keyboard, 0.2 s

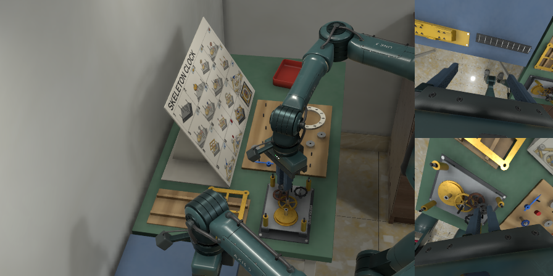R 125 1075 983, 1 100 1, -54 0 84, 15. L -51 967 634, 0 100 0, 22 0 97, 110. Base. Camera 1139, -4 68 73, 100 7 0

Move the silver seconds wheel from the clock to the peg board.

R> f2
